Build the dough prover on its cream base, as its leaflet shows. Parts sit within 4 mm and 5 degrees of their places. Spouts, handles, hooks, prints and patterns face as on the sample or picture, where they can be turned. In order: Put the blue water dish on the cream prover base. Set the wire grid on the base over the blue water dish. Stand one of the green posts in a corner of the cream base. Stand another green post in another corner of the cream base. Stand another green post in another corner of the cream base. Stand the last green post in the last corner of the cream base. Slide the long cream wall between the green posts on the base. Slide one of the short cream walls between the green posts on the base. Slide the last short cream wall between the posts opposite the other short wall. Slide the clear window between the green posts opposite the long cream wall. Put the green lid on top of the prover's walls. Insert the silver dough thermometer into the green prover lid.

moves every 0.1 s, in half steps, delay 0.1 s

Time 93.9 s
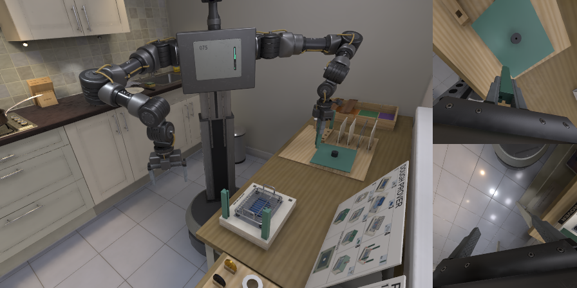C528 R444637431500600500599500513110e392546449 L615631507500600500512500401020e653536545

L431494392500470500500e474498343
L430494394500470500500
L430494394500470500500
L430494394499470502500
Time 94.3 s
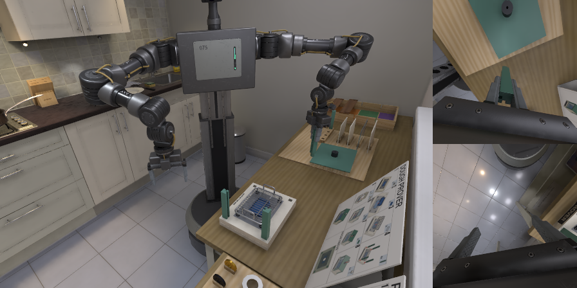C528 R444637431500600500599500513110e392545449 L601630486500600500531500405020e647536516

L432494395497470501500
L432494395498470499500
L432494395500470500500e430494394
L430494394500470500500
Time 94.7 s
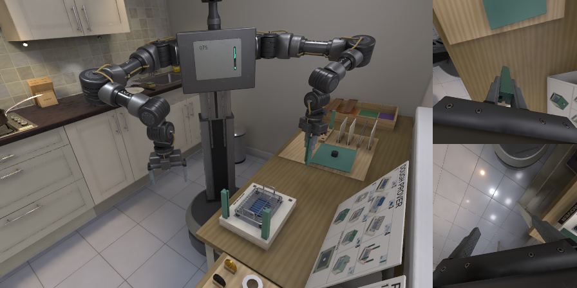C528 R444637431500600500599500513110e392545449 L588629466500600500550500413020e634536495

L432494395500470500500
L431494396498470499500
L432494395497470501500
L432494395497472501500
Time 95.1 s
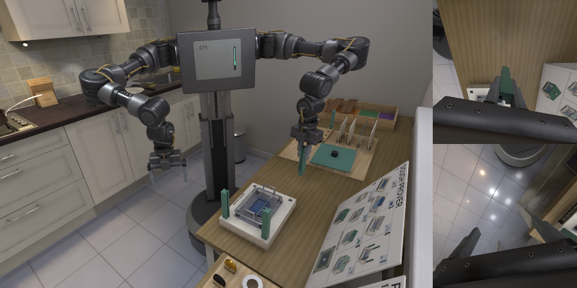C528 R444637431500600500599500513110e392545449 L574628446500600500566500425020e619536479

L434494400500472500500
L442500412500476500500e413490443
L456516431498480499500e427492458
L470532452498488499500e442504468
